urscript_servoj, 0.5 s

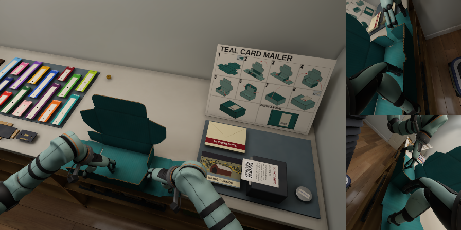R joints 37 59 -34 114 102 -72 -7, 435 -168 878, 1 5 -100, 30 95 5, 66, tips 13 0 104, 18 79 105, 4 78 105. L joints 42 17 -31 111 88 -139 60, 417 56 872, -21 27 -94, -63 70 34, 81, tips 13 7 102, 18 -88 104, 3 -89 105. Torso joints 239. Base. Camera 181 -302 1617, 59 19 -79, 27 -96 -2
servoj([0.6445, 1.0222, -0.5918, 1.9835, 1.7862, -1.2557, -0.1196]) # right
rq_move(47) # right
set_thumb([0.013, 0.000, 0.104]) # right
set_index([0.018, 0.079, 0.105]) # right
set_middle([0.004, 0.078, 0.105]) # right
servoj([0.7292, 0.2914, -0.5343, 1.9301, 1.5416, -2.4220, 1.0484]) # left
rq_move(0) # left
set_thumb([0.013, 0.007, 0.102]) # left
set_index([0.018, -0.088, 0.104]) # left
set_middle([0.003, -0.089, 0.105]) # left
set_torso([0.239])
set_base([0.000, 0.000, 0.0000])

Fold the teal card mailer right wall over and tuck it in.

servoj([0.7548, 0.8994, -0.7437, 2.1132, 1.4055, -1.3351, 0.5064]) # right
rq_move(45) # right
set_thumb([0.012, 0.000, 0.104]) # right
set_index([0.018, 0.078, 0.105]) # right
servoj([0.7275, 0.2903, -0.5435, 1.9001, 1.5623, -2.4272, 1.0431]) # left
set_thumb([0.012, 0.006, 0.103]) # left
set_index([0.018, -0.089, 0.104]) # left
set_middle([0.004, -0.092, 0.106]) # left
set_base([0.000, 0.000, -0.0001])
